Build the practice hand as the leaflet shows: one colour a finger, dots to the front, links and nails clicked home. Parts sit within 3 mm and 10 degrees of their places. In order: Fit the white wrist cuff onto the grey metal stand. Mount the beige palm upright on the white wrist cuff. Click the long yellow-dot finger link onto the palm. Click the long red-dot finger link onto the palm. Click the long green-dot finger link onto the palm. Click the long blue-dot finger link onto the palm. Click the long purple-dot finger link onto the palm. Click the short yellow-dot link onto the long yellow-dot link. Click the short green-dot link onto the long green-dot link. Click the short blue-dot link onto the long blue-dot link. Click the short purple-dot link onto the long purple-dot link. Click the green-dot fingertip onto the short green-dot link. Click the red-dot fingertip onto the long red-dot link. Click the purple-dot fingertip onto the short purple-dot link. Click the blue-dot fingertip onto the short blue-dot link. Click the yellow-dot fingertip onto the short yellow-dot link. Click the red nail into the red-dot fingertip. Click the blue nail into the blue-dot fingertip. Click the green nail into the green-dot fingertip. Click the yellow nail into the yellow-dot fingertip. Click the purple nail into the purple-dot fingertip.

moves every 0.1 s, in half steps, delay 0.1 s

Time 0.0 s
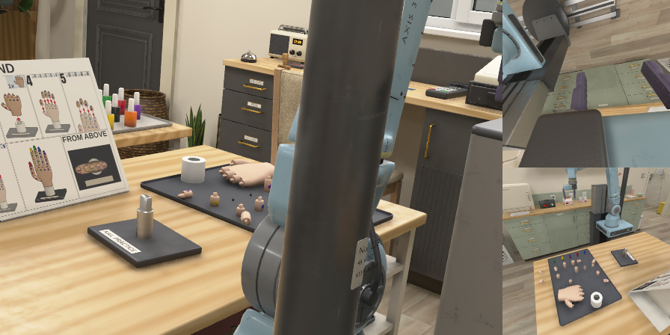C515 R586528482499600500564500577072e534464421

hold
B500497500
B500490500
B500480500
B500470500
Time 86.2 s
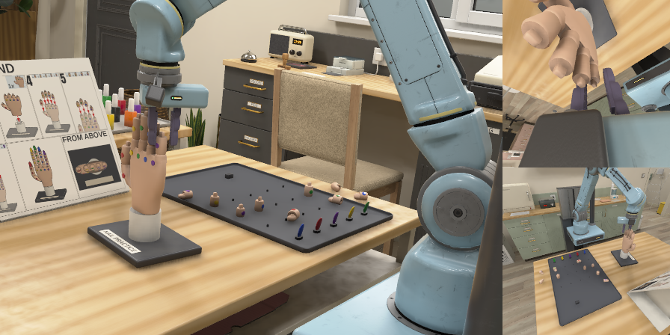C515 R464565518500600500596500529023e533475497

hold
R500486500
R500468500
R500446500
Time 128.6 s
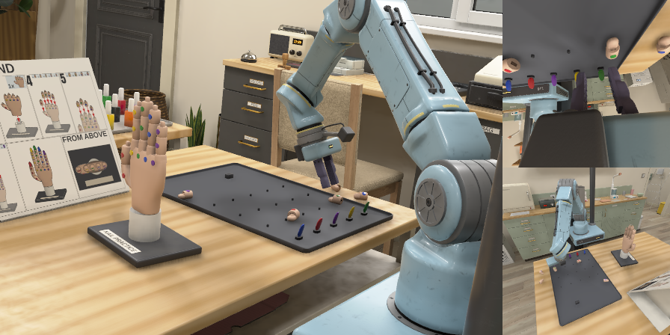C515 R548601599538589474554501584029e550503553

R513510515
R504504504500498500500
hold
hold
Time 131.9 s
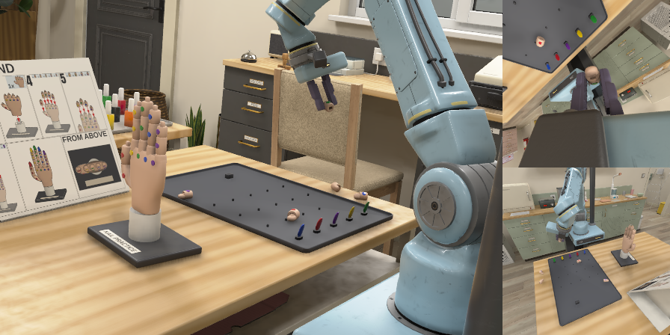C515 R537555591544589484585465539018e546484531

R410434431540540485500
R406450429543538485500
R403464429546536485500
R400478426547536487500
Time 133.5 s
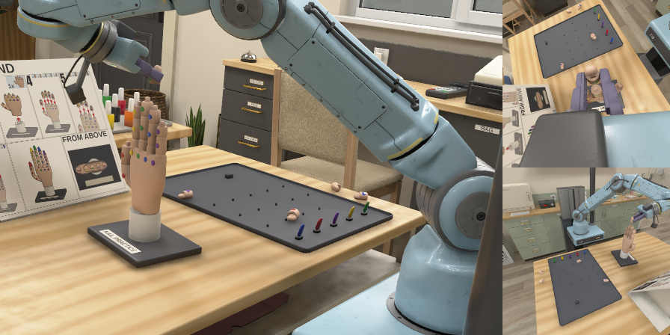C515 R459540531572548550558499418018e498500478

R496518496
R501510501
R501502501
hold
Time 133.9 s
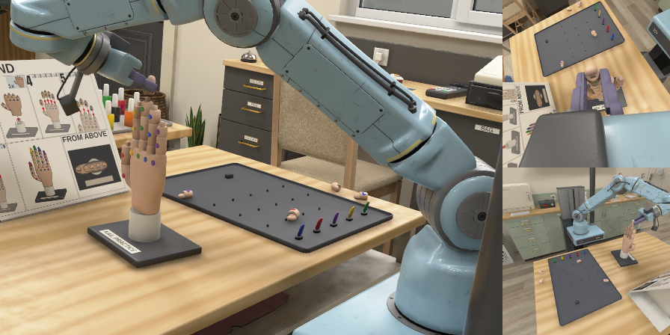C515 R458544530572548551558500418018e496503477

hold
R500502500500508497500
R500504500500514497500
R499506501500510500500
R501504501
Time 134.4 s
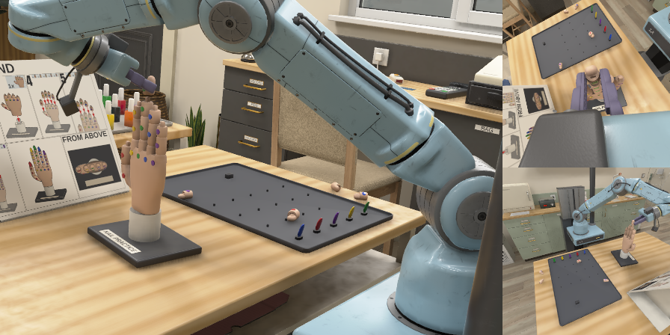C515 R457544530575547547554499416018e494506478

R503506500500496500500
R500510500499492499500
R500506500500494500500
R499506501
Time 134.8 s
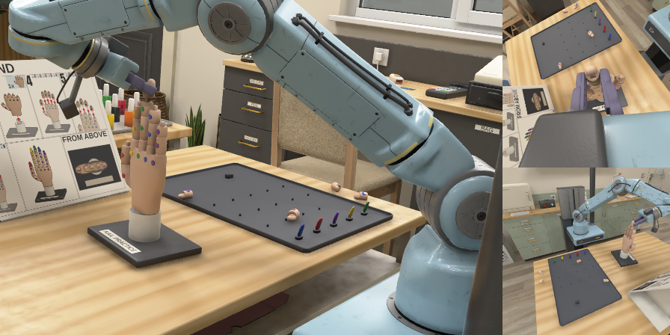C515 R458545530574547548555499416018e495505478

R500504503500508500500
R499506501500516500500
R500506500500512500500
R501506499
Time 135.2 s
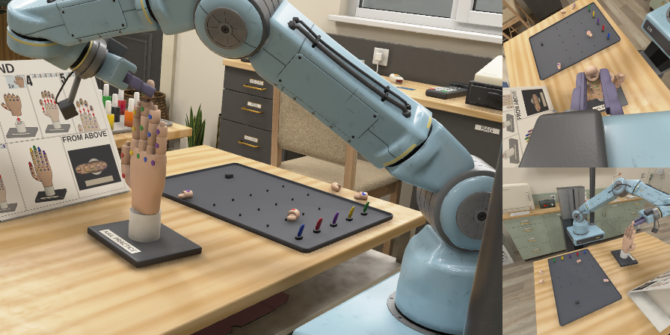C515 R457545530576547544551499414018e493508478

R500506500500498500500
R499506501500494500500
R500506500499494501500
hold
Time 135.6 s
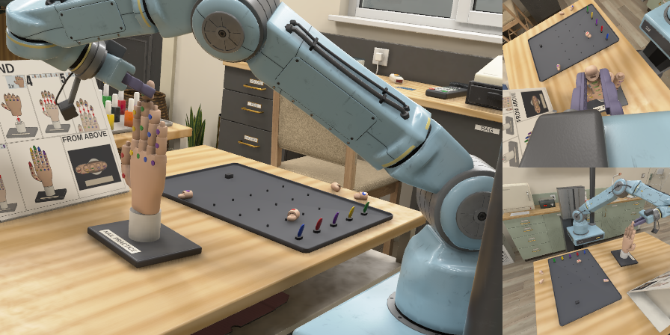C515 R457546530576546545551499414018e493508478

hold
R499510501
R499514501
R499518501
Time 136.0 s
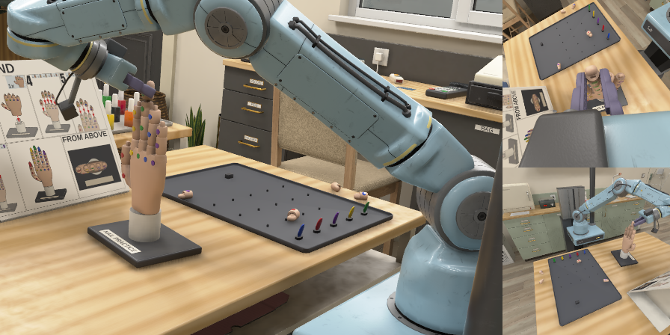C515 R457546530576547546552499415018e493507478

R499520501
hold
hold
R499506501
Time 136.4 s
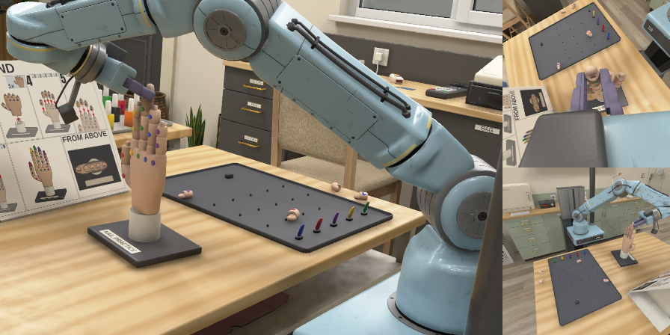C515 R457547530576546546552499415018e493507478

R499502501500500503510
R500500500500500503507
R500498500
hold
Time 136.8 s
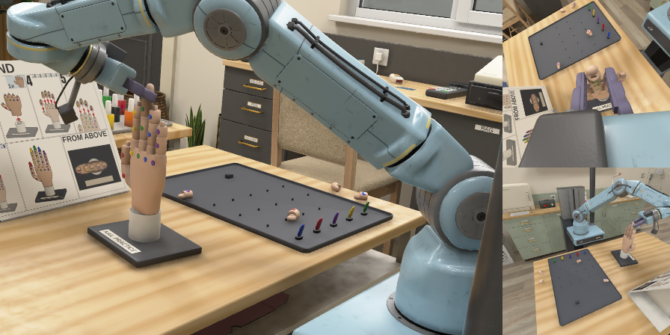C515 R457547530576547546552499415026e493507478

R499500501500500500500
R498500504
R497500506
hold
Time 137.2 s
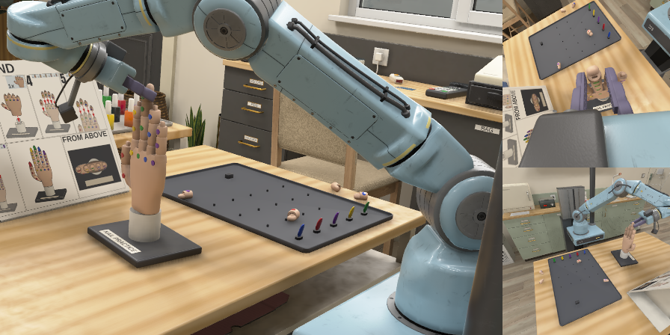C515 R457547531575547546552499415026e493507478

hold
hold
R500484500
R500464500
R504442502499498501500
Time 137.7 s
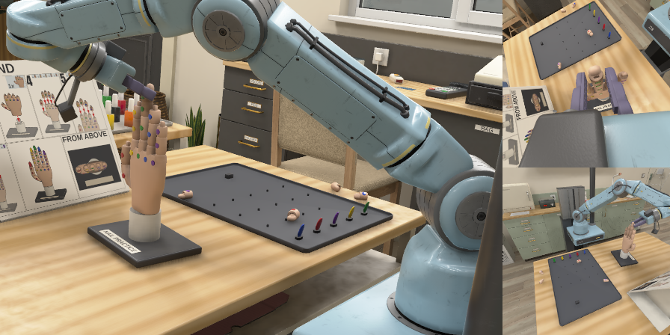C515 R457546531576547546552499415026e493507478

R512428508496496504500
R544434528490494507500
R577448549487492509500
R602470564485488511500e603396542
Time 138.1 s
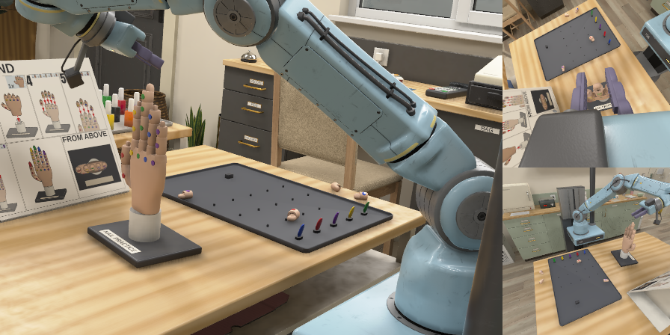C515 R461532534573551546555497416026e499500478

R607486567484486512507
R607496567484486512500
R609500566484484512500
R609516566485484513500
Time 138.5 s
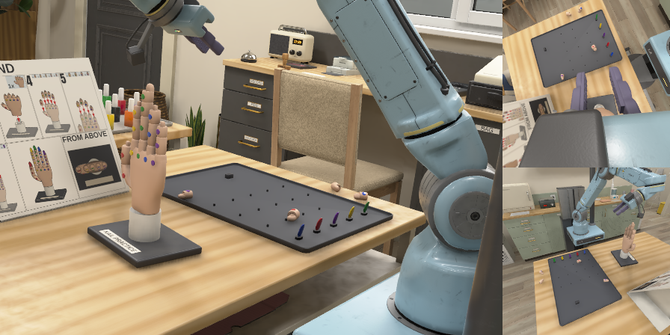C515 R483528548564562546563493422033e521480487

R605534564485484513500
R595560560485484513500
R587580554485482513500
R571598546487482512500
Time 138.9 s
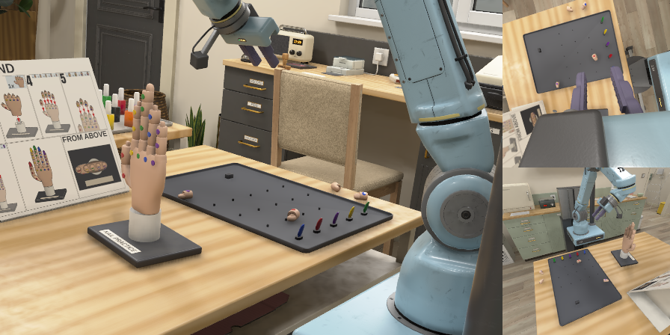C515 R506535562551573545572491432033e540470492

R560608540488482514500
R551618535488480514500
R543624529488480514500
R529628520490480512500
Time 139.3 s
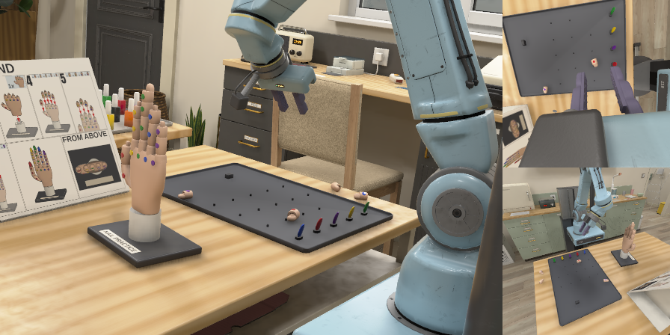C515 R520558571538581544582493443033e544470498

R518628514491480514500
R507624507492482512500
R500614503494486508500
R497594500497490506500
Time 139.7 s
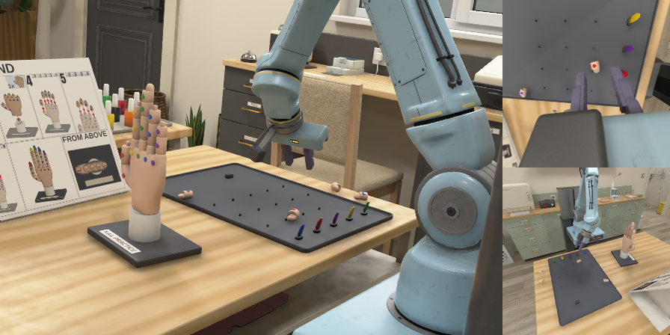C515 R525586574523587543589498455033e537476509

R497570500497494503500
R499544499499498501500
R500524500
R500510500
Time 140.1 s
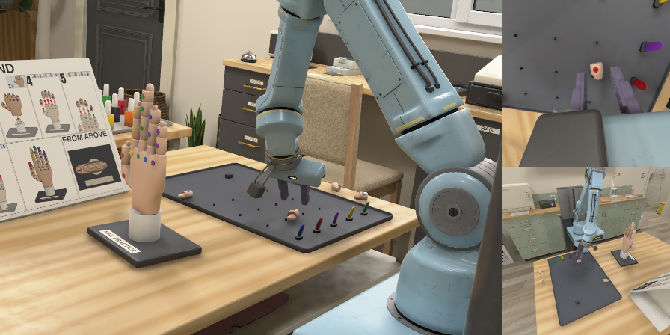C515 R524601574519589542591500459033e525485513

hold
hold
R500516500
R503530500
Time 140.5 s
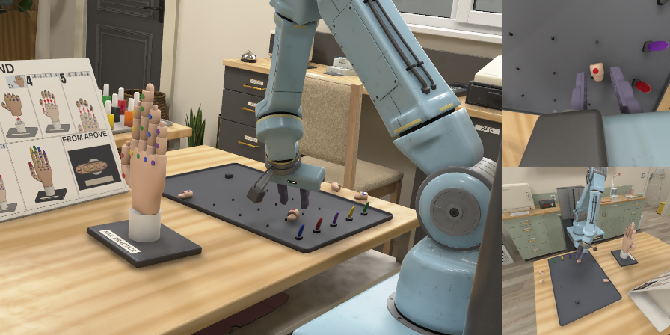C515 R524603574519589542591500459033e523486513

R503532500
R503524500
R501514499
R500506497
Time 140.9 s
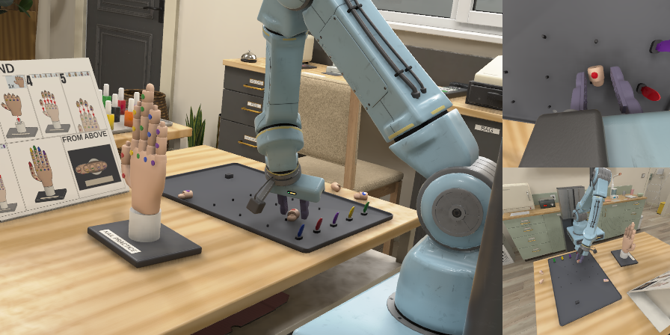C515 R525609574519589542591500459033e516492514

R501500499
hold
R501500501501500499467
hold
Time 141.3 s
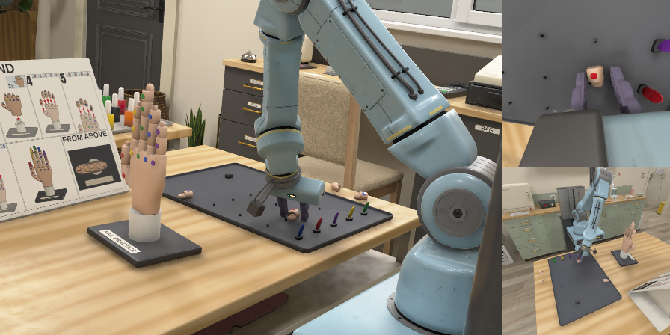C515 R525609574519589542591500459033e515493513

hold
hold
hold
hold
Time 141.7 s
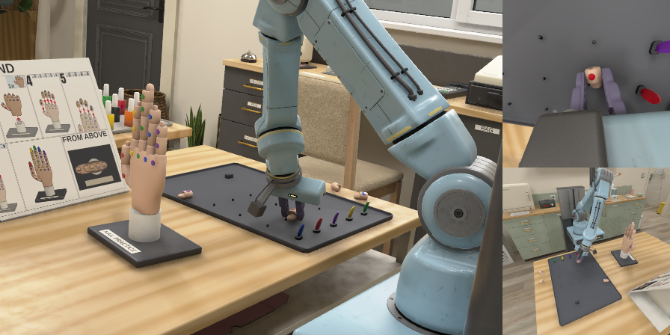C515 R526609574520588542591499459021e514493513

hold
hold
R497490500500498500500
R497478500499496499500
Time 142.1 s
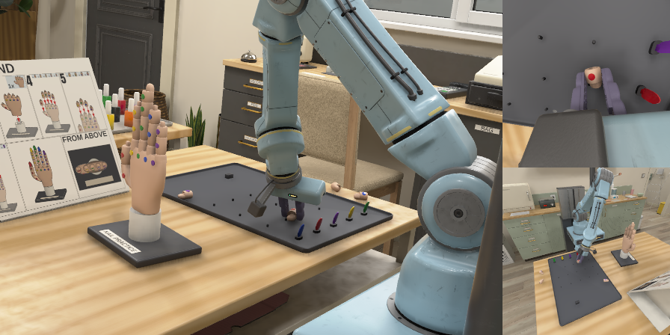C515 R526609574520588542591499459021e514493513

R500478497495486488500e540472515
R501484499491474476500
R500488497487464465500
R499490493484456458500
